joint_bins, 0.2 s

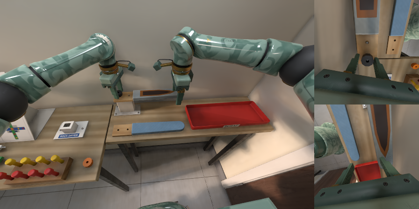R joints 103 33 -92 95 -123 109 -60, 528 -151 937, 0 0 -100, 100 -7 0, 76. L joints 94 17 -81 65 119 -115 -22, 609 108 913, 0 -1 -100, -95 31 0, 42. Torso joints 259. Base. Camera 177 -12 1291, 65 -10 -75, -15 -99 0

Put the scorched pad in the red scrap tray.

128 128 128 128 128 128 128 176 126 129 133 130 125 125 101 97 128 128 128 128
